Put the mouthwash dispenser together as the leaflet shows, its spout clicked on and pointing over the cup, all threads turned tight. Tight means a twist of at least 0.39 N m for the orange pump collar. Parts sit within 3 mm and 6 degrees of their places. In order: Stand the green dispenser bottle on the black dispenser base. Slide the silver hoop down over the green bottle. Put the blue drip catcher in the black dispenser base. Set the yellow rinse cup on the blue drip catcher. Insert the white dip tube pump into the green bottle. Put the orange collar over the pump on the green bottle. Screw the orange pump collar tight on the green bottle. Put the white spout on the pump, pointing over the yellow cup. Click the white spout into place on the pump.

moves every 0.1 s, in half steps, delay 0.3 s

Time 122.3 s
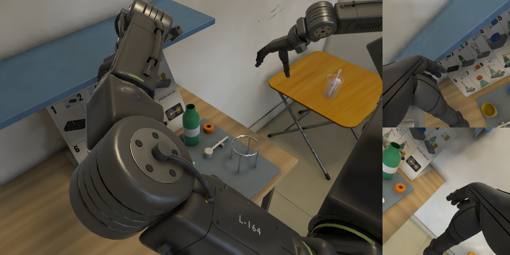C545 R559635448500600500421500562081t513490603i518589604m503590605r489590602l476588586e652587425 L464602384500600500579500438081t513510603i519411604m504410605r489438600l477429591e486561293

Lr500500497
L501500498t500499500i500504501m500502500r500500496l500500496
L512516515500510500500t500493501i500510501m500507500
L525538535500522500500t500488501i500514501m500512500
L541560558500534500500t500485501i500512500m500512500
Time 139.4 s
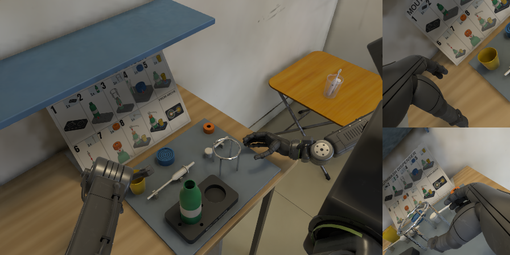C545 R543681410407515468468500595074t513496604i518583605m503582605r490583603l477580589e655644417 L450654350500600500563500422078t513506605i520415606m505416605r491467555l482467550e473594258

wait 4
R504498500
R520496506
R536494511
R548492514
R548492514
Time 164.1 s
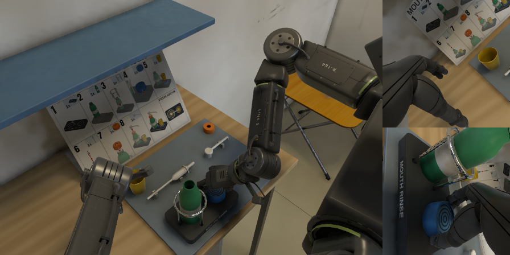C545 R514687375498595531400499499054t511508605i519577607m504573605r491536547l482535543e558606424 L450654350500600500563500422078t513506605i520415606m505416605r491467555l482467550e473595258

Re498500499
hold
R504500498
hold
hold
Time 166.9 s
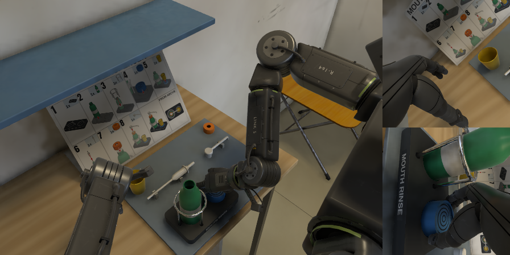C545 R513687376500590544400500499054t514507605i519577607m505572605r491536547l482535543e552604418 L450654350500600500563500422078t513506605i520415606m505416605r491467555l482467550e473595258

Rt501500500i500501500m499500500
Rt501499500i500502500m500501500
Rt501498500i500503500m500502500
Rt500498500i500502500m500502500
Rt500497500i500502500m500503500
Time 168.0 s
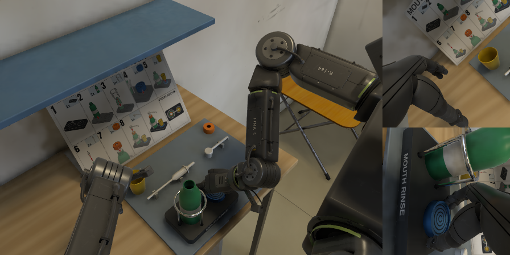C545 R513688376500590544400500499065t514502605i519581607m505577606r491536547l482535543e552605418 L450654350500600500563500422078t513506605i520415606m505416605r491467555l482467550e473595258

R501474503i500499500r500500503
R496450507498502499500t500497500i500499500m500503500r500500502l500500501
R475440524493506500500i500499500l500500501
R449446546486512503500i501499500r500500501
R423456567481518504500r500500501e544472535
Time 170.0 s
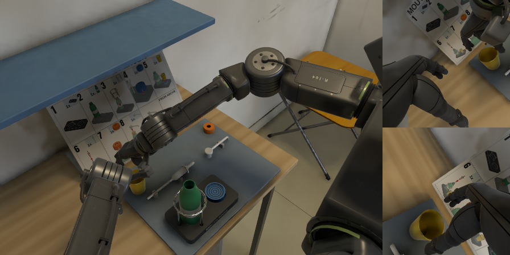C545 R455675385501600500408501539075t513495605i520583606m505583606r491533556l482533550e543610407 L449654350500600500563500422078t513506605i520415606m505416605r491467555l482467550e473595258

hold
hold
R503498499
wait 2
R504516498
R504534498t500503500i500498500m500498500e499532494
R506546499502498501500t500505500i500496500m500496500e499554497
R504546500e504554498
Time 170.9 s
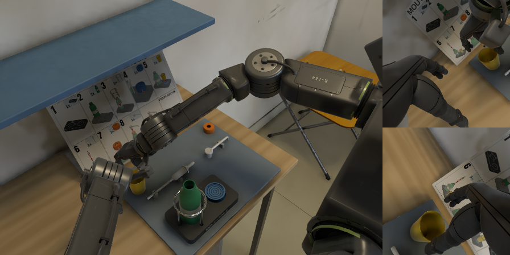C545 R455675384500600500408500539075t513495605i520583606m505583606r491533556l482533550e543610406 L450654350500600500563500422078t513506605i520415606m505416605r491467555l482467550e473595258

R504534500t500501500i500501500m500500499e502542497
Rt500506500i500498500m500497499r500500499
Rt500501500i500501500m501500500r500501500
Rt500505500i500498500m500497500r500501499
Rt500501500r500500501
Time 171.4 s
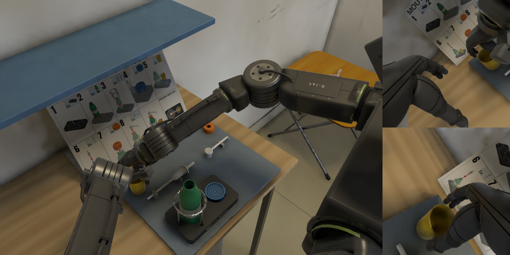C545 R455684384500600500408500538068t513500605i520580606m505580605r491533556l482533550e544619406 L449654350500600500563500422078t513506605i520415606m505416605r491467555l482467550e473594258

Rt500504500i500497500m500495500r500500501
Rt500504500i500497500m500495500
Ri500497500m500495500
Rt500504500i500497500m500495500
Rt500504500i500497500m500495500r500500499
Ri500497500m500495500
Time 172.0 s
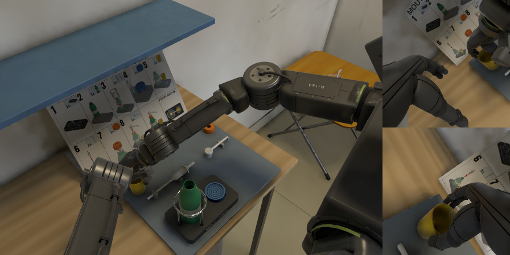C545 R455684384500600500408500538055t513506605i520576606m505573605r492534556l482533550e544619406 L449654350500600500563500422078t513506605i520415606m505416605r491467555l482467550e473594258

Rt499499500i500497500m500500501
Ri500497500m500501500
Ri500496500
Rt500499500
Ri500496500
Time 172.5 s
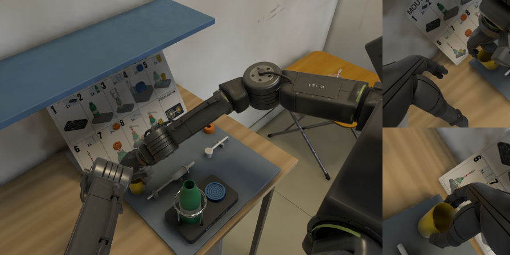C545 R455684384500600500408500538050t513508605i520571606m505570606r492534555l482533550e544619406 L450654350500600500563500422078t513506605i520415606m505416605r491467555l482467550e473594258

Ri500495500
Ri500500499
Rt500506500i500499500m500497500
Rt501511499i500498499m500495499r500500498l501501498
Rt501513499i500494500m500494499
Rt501510499r500500497l501500498
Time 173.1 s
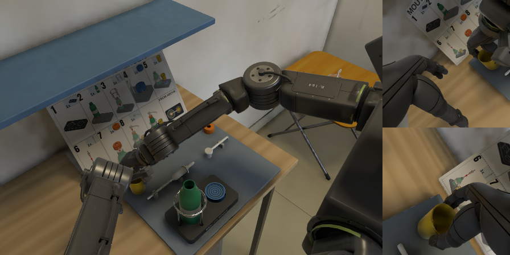C545 R455684384500600500408500538050t512506605i520567605m505570605r492534555l482533550e544619406 L450654350500600500563500422078t513506605i520415606m505416605r491467555l482467550e473594258

Rt501512499i499491499m500493499l500500498
Rr500500498
Rr500500498l500500498
Rr500500498
hold
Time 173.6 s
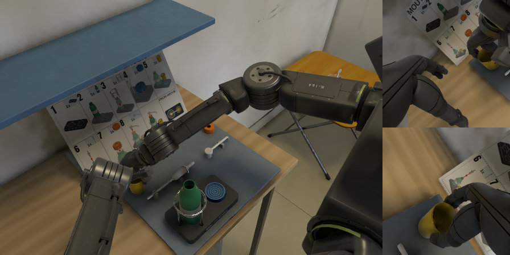C545 R455684384500600500407500538045t513509605i520567605m505567605r492534552l482533547e544619406 L449654350500600500563500422078t513506605i520415606m505416605r491467555l482467550e473594258

Rm500495499r500500498l500501498
hold
R504498500
Rr500501499l500501499
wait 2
R507474500
R514450500r500501499
R544432495500492500500
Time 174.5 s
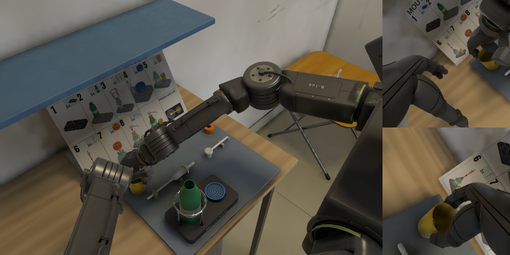C545 R455684384500600500407500538045t513509605i520567605m505567605r492534548l482535543e544619406 L450654350500600500563500422078t513506605i520415606m505416605r491467555l482467550e473594258

R574430488500484500500
R602436485500480500500e559450574 Le500500504
R619444482498478499500e568454575
R629458481499474497500e575464572
R635472480499472497500e576470563
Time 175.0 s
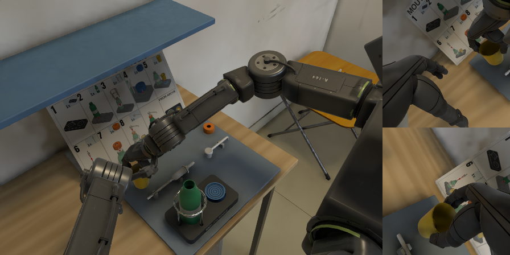C545 R463673383499600501406499533045t513509605i520567605m505567605r492535547l482535543e551611416 L449654350500600500563500422078t513506605i520415606m505416605r491467555l482467550e473594258

R637486479499472497500
R638496477499474497500
R637502479499476497500
R629506481499476497500
R600518486499482497500e556508531
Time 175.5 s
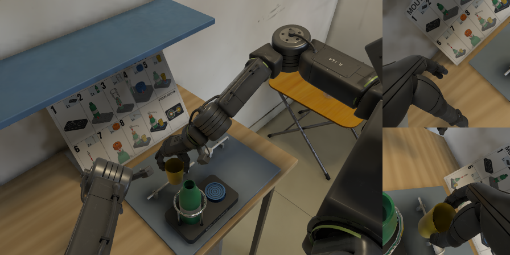C545 R491666379499600501401499514045t513509605i520567605m505567605r492535547l482535543e567605431 L449654350500600500563500422078t513506605i520415606m505416605r491467555l482467550e473595258

R566526490498488499500e534510517
R533524493e513510506
R515514495e507510504
R506504499499498497500
hold
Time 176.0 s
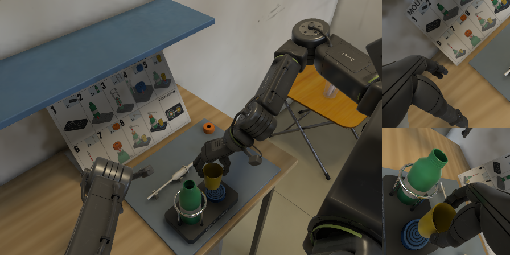C545 R513669376499600500400499501045t513509605i520567605m505567605r492535547l482535543e578607437 L450654350500600500563500422078t513506605i520415606m505416605r491467555l482467550e473594258

hold
hold
R502514501t500513498r499501499
R500528500
R502534501
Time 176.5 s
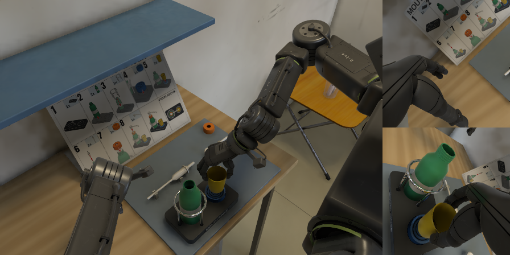C545 R513670375500600500400500499045t513509605i520567605m505567605r492535547l482535543e578607437 L450654350500600500563500422078t513506605i520415606m505416605r491467555l482467550e473594258

R503528499
R503518499501500503500
hold
hold
hold
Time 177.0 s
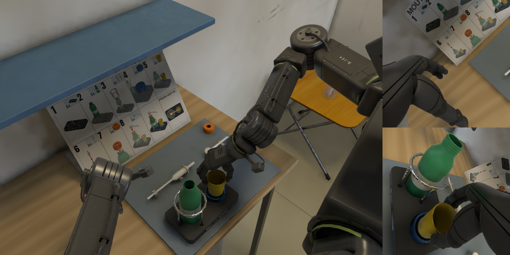C545 R513675376500600500400500499045t512509604i520566605m505567605r491536547l482535543e578612437 L450654350500600500563500422078t513506605i520415606m505416605r491467555l482467550e473594258

hold
Li499500500m499505500
Lt500502499i497498499m499523495
Lt500504499i495497499m499542477
Lt500504499i495496499m500538464
Lt500503499i496498499m501521468
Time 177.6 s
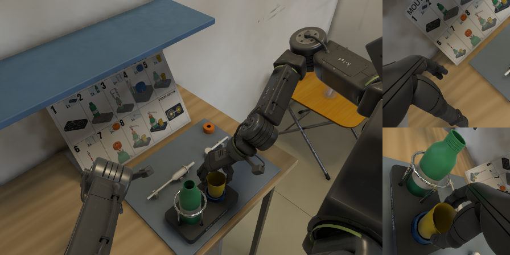C545 R513676376499600500400499499045t512509604i520566605m505567605r491536547l482535543e578612437 L450654350500600500563500422074t513506605i518415605m505425604r491467555l482467550e473594258

hold
Lm500502494
Lm500501495
hold
Rt502512499i499494499 Lm500500498
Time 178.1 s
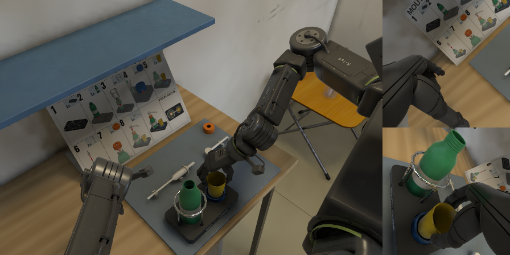C545 R513676376499600500400499499045t512509604i520566605m505567605r491536547l482535543e578612437 L450654350500600500563500422060t513510603i513413604m505463566r491467555l482467550e473594258

Rt501505500i500497500m500498500
Rt500499500i500501500m500501500
hold
Rt500499500i500502500m500502500
Rt500498500i500502500m500502500
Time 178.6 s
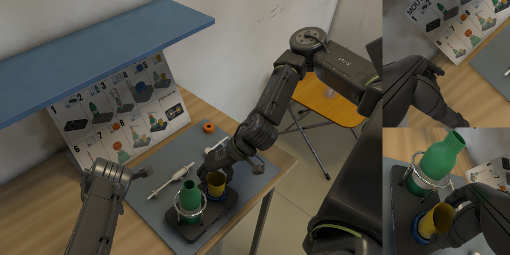C545 R513676376499600500400499499048t512507604i520568605m505568605r491536547l482535543e578612437 L450654350500600500563500422060t513510603i513413604m505464562r491467555l482467550e473594258

Rt500496500i500504500m500504500
Rt500492500i500509500m500509500r500499504l500499503
Ri500509500m500509500r500499503 Lt500496501i500501500
R503482499t500496500r500498505l501498505 L516508515t500490499i500507500
R503458499t500502500i500499500m500499500r500499506l501499505 L535522537500498500500t500487495i500512493
R508440510496502500500t501506500e522456510 L555536562500496500500t500486488i500511490
R517432525490504501500t500502500i500499500m500499500e549454517 L571546579t500489488i500509487
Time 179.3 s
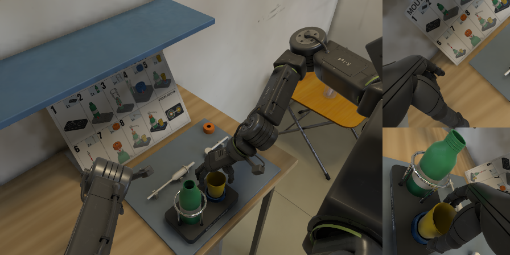C545 R513675376500600500400500499067t512499604i520579605m505579605r491535551l482534546e578612437 L450655350500600500563500422053t513506604i513416606m505464562r491467555l482467550e473594259

R531432548480506501500t500501500i500499500m500499500e593462529 L577550588502496501500t500489492i500509492
R547436571472510503500e632476531 L582552591502496501500t501490497i501510496
R557440585465512503500e659486526 L582554591502494501500i501509499
R563440591460512503500 L582554591i501505500
R562440592459512504500 L580554590500496500500t500499500i501504500
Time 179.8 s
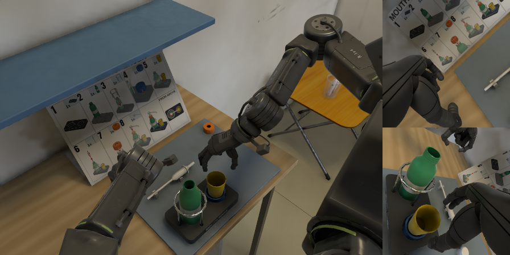C545 R517662382499600490400499503061t513503604i520576605m505576605r491534555l482533550e592604441 L464664367500600500565500424024t513486591i513435592m505464562r491467555l482467550e469595278

R560442591459512504500 L580554587500496500500i500502500
R560442591461512506500 L577552588502494501500t500499500e526542619
R561442590460512503500 L577552588502494501500t500500499i500501500e536544618
R557446582463512502500 L573550583t500496499i501504499m500500499r500500499e540542607
R550452570467510503500 L567544574503496499500t500498500i500499500m501500500r500499500e540542590
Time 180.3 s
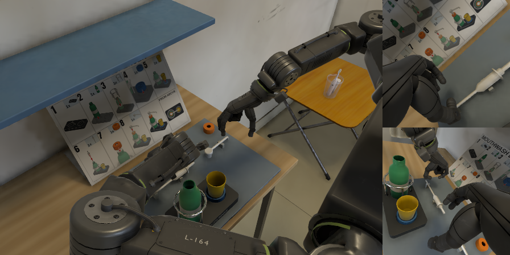C545 R530649402494592462401498513060t513503604i520576605m505576605r491534555l482533550e628604441 L481677387500600500568500427017t514482591i514442591m505464562r491467555l482467550e470603304

R533466548477506502500 L547530549t500499500e531530563
L524516522i499498500m500500501r500500501
L507504504
L499500497500500500500
R500498496500500500500 Lt500499500
